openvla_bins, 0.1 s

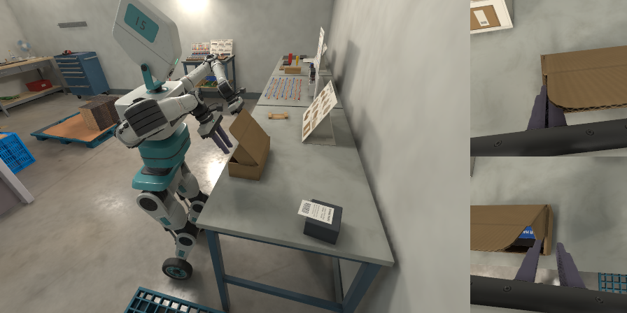R -32 -37 961, 49 68 54, -34 72 -60, 30. L 85 -170 1220, 55 77 33, -27 54 -80, 2. Base. Camera 699, -6 -82 -57

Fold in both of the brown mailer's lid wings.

128 126 128 152 125 134 59 128 128 128 128 128 128 0 128 128 128
